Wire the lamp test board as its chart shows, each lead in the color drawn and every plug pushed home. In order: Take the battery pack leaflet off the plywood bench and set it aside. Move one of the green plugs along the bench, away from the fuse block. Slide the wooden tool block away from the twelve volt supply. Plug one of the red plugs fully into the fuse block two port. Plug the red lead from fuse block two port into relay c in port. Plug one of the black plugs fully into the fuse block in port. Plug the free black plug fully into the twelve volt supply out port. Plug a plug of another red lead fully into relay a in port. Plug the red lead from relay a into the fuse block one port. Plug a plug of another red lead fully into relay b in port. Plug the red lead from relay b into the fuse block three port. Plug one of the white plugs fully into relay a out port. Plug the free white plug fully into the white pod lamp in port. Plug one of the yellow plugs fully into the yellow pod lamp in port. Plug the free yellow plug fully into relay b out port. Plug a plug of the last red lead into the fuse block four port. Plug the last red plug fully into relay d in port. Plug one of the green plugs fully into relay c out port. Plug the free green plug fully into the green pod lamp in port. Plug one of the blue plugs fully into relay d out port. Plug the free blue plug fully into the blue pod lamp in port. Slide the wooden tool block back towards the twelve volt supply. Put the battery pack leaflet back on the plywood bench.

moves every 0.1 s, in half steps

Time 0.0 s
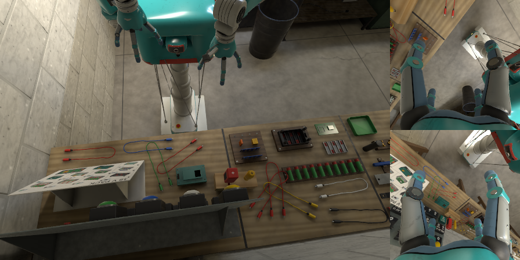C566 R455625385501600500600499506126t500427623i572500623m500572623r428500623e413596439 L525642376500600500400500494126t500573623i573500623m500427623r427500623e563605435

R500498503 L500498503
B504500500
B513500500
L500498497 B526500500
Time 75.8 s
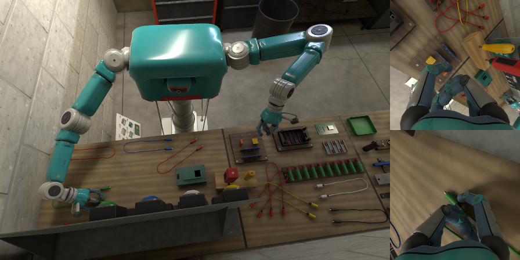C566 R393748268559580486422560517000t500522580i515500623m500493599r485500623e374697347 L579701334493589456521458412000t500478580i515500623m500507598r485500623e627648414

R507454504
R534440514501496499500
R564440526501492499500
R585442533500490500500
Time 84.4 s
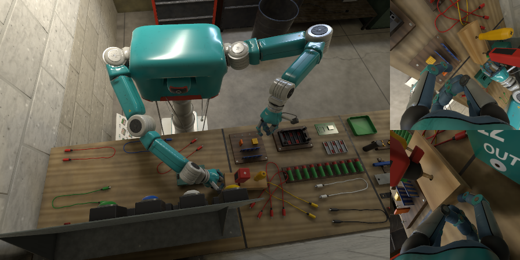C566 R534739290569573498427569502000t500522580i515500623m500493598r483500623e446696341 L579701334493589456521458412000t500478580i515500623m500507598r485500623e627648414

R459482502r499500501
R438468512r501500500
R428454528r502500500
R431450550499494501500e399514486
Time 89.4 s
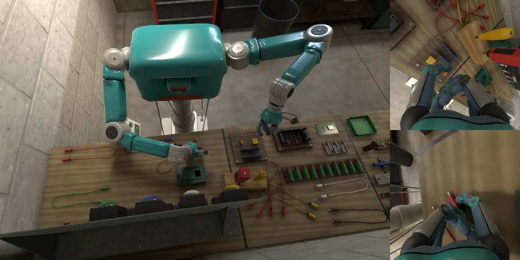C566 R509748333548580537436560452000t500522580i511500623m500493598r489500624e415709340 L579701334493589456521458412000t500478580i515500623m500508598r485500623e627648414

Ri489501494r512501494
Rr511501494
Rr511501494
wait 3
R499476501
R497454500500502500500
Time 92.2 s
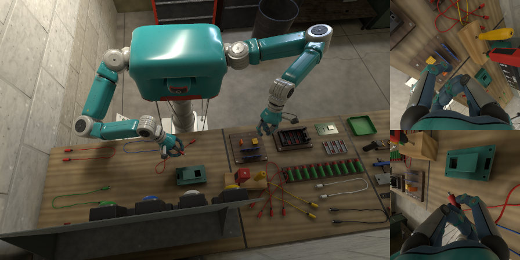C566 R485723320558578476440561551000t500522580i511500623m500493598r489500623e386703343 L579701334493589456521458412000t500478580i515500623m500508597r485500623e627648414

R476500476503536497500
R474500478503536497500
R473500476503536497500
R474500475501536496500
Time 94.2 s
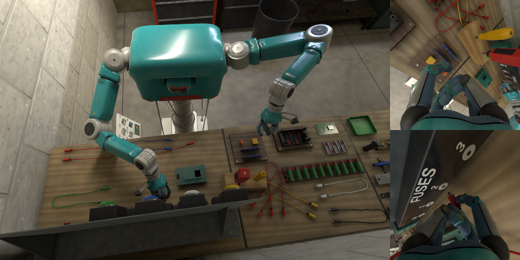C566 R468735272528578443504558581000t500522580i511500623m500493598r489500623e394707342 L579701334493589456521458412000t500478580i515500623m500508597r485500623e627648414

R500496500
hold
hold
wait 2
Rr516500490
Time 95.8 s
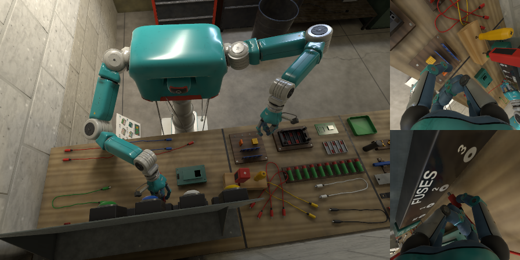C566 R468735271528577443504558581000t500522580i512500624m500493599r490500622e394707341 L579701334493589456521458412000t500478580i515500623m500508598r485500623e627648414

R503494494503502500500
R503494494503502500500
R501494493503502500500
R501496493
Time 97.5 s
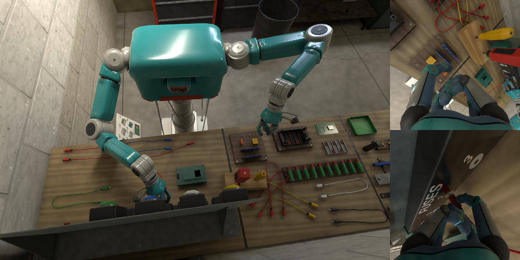C566 R469734267535577446511553584000t500522580i512500623m500493599r490500622e396706341 L579701334493589456521458412000t500478580i515500623m500507598r485500623e627648414

R494502494504500465500
R497500494501500479500
R500498494497500509500
R504496493496500530500
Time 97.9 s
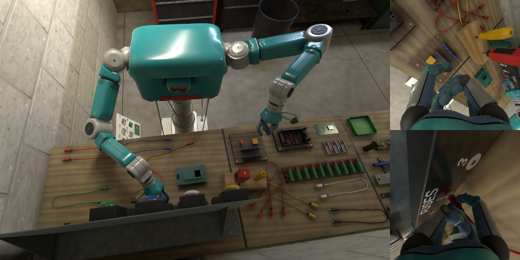C566 R469735267539575447514552584000t500522580i512500623m500493599r490500622e394709343 L579701334493589456521458412000t500478580i515500623m500508598r485500623e627648414

R506496494495500537500
R503496494495502528500
R500496494496502516500
hold
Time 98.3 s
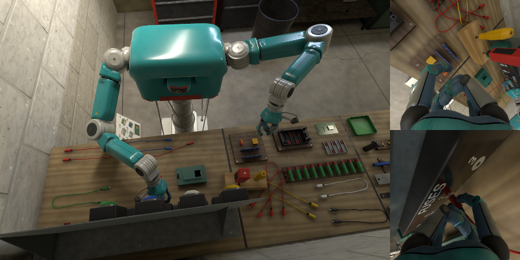C566 R469734267526579445505556583000t500522580i513500624m500492598r491500622e398704339 L579701334493589456521458412000t500478580i515500623m500508598r485500623e627648414

hold
hold
Ri506500500r491500500
Ri509500500
Ri510500499r491500499
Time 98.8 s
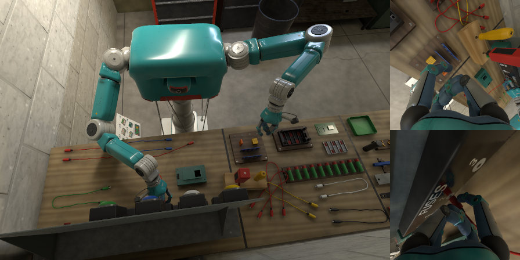C566 R469734266526579445505556583000t500522580i516500623m500493599r487500621e398704339 L579701334493589456521458412000t500478580i515500623m500508598r485500623e627648414

Ri505500500r491500500
Ri499500500r497500501
Ri496500500r501500502
Ri496500500
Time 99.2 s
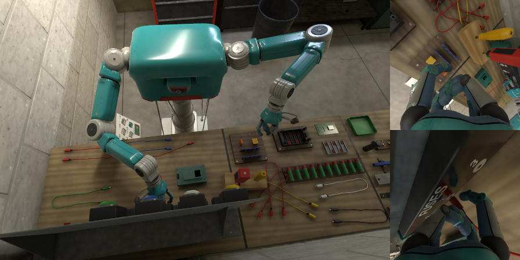C566 R469734266526579445505556583000t500522580i519500623m500493598r481500622e398704339 L579701334493589456521458412000t500478580i515500623m500508597r485500623e627648414

Rr503500501
hold
hold
hold
R500500511499498499500
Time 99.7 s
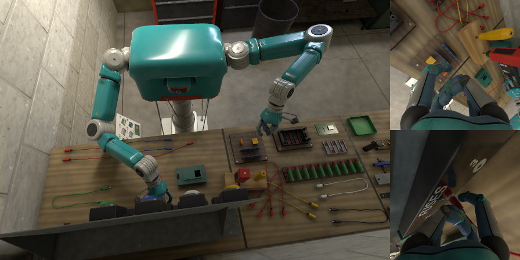C566 R469734266526579445505556583000t500522580i517500623m500493599r483500623e398704339 L579701334493589456521458412000t500478580i515500623m500507598r485500623e627648414

R499502521
R497502523496498499500
R499500518
R499500513
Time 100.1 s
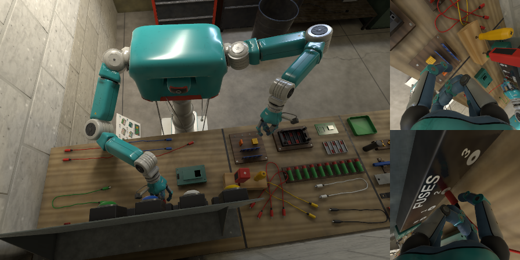C566 R469735270527578443504558581000t500522580i517500623m500493599r483500623e396706341 L579701334493589456521458412000t500478580i515500623m500508597r485500623e627648414

hold
hold
hold
Ri492500500r509500500
Ri482500490r519500490
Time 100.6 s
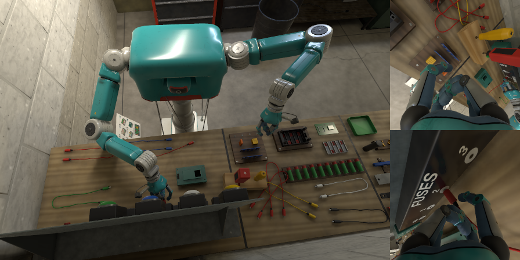C566 R469735270527578443504558581000t500522580i516500623m500493599r485500623e395706341 L579701334493589456521458412000t500478580i515500623m500507598r485500623e627648414

Ri481500489r519500489
Ri482500488r518500488
Ri483500488r517500488
Rr517500487
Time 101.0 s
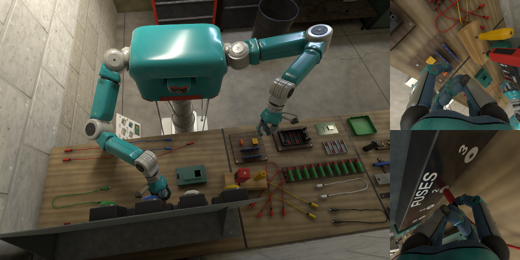C566 R469736270527578443504558582000t500522580i509500620m500493598r493500620e395706341 L579701334493589456521458412000t500478580i515500623m500508598r485500623e627648414

Ri483500488r517500488
Rr516500488
Rm500491489
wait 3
R504498499497500500500
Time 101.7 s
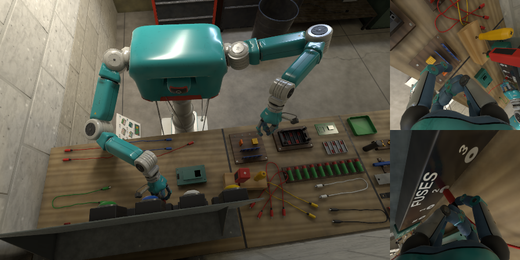C566 R469736270527578443504558582000t500522580i509500620m500492598r493500619e395706341 L579701334493589456521458412000t500478580i515500623m500507598r485500623e627648414

R507500496
R506500491499500493500
R503498489501500484500
R498498484503500477500
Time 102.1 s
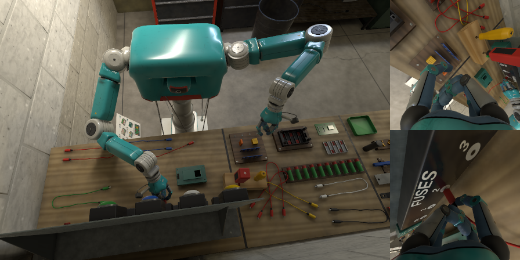C566 R470736270531576443507558582000t500522580i508500619m500492598r494500619e395708342 L579701334493589456521458412000t500478580i515500623m500508597r485500623e627648414

R498498484502500472500
R498498490502500472500
R499496493501500473500
R500496492500500483500
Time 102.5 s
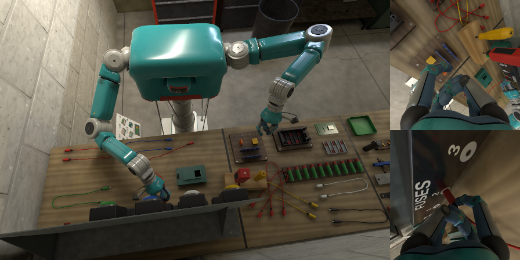C566 R470736269545570445518553583000t500522580i508500619m500493598r494500619e392712345 L579701334493589456521458412000t500478580i515500623m500507598r485500623e627648414

hold
hold
Ri498500497m500491494r499500499
Ri509500499m500490489r491500500
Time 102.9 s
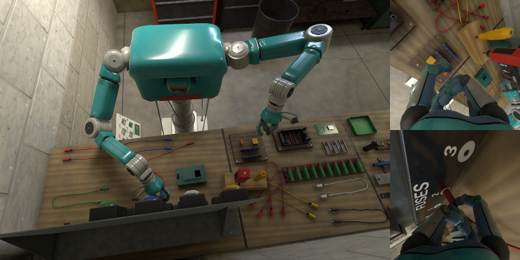C566 R469736269547569445519553583000t500522580i509500619m500493600r493500618e391713345 L579701334493589456521458412000t500478580i515500623m500508598r485500623e627648414

Ri509500499
Ri509500499r491500499
Ri510500499r490500501
Ri504500503r496500503
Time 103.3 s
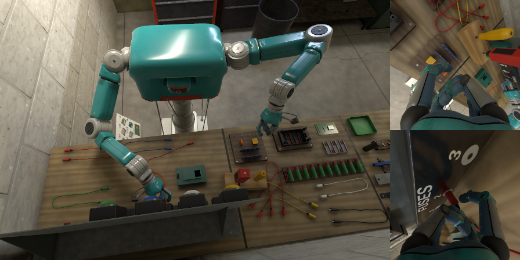C566 R470736268547569445519553583000t500522580i520500617m500492598r482500618e391712345 L579701334493589456521458412000t500478580i515500623m500508598r485500623e627648414

Ri496500503m500491489r502500503
Ri491500501r505500502
Ri493500502r503500502
Ri498500503
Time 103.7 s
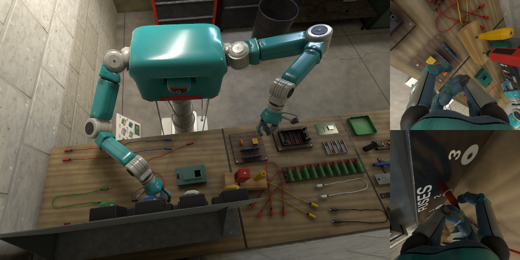C566 R470736268547569445519553583000t500522580i515500621m500493598r484500622e391712345 L579701334493589456521458412000t500478580i515500623m500507598r485500623e627648414

hold
Rr501500501
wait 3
R501500501
hold
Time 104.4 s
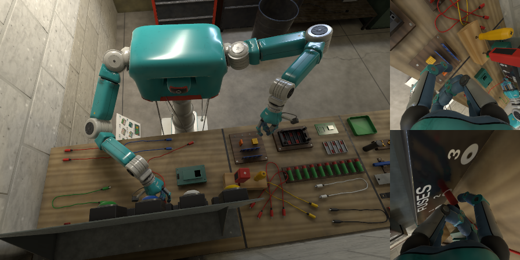C566 R470736268547569445519553583000t500522580i515500623m500492598r485500623e392712345 L579701334493589456521458412000t500478580i515500623m500507598r485500623e627648414

hold
hold
hold
R490486516
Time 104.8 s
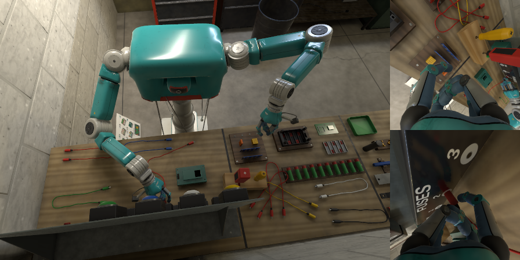C566 R470736268547569445519553583000t500522580i515500623m500493598r485500623e392712345 L579701334493589456521458412000t500478580i515500623m500508598r485500623e627648414

R481472534500498500500
R477468553499490501500
R481472565497482503500
R488484567496472507500
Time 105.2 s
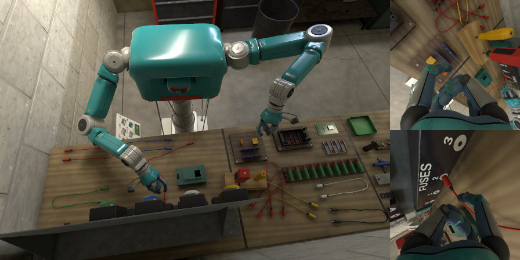C566 R465731280551569448511554583000t500522580i515500623m500492598r485500623e383712349 L579701334493589456521458412000t500478580i515500623m500508597r485500623e627648414

R496494561494466509500
R501500559494464509500
R501500559494464509500
R499500561494464509500
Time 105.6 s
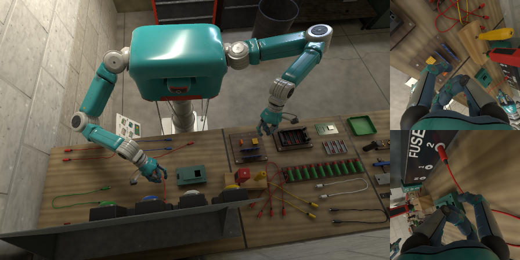C566 R465731291558570458488558581000t500522580i515500623m500493598r485500623e376711352 L579701334493589456521458412000t500478580i515500623m500507598r485500623e627648414

R499500561494466509500
R501500559494466509500
R501498559494464509500
R498498559494464509500
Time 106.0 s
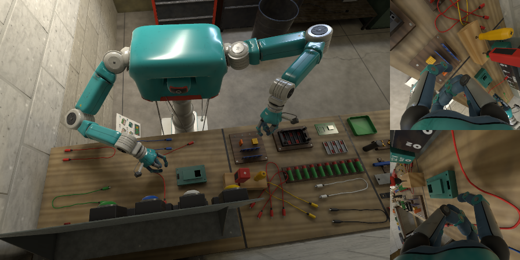C566 R466731306563573472462560570000t500522580i515500623m500493598r485500623e371708354 L579701334493589456521458412000t500478580i515500623m500508597r485500623e627648414

R499500561494464509500
R501500559494464509500
R502500558496464507500
R505498552494464506500
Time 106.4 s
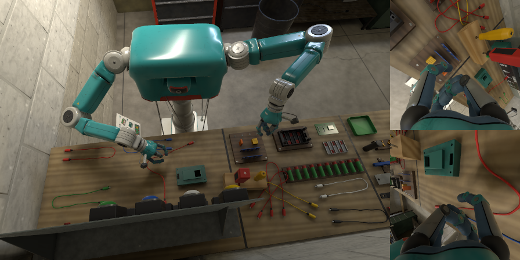C566 R466732319564576486441560555000t500522580i515500623m500493598r485500623e367706356 L579701334493589456521458412000t500478580i515500623m500507598r485500623e627648414

R510498549492464506500
R516498544492464506500
R522498538492464503500
R527496532490466502500
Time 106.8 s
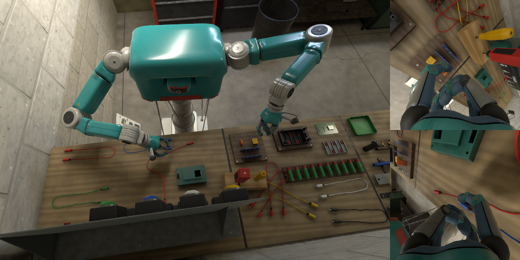C566 R470732328564577498428561533000t500522580i515500623m500493598r485500623e369705354 L579701334493589456521458412000t500478580i515500623m500508598r485500623e627648414

R530496529490464502500
R531498525492464500500
R533498524490464499500
R534496525489466500500
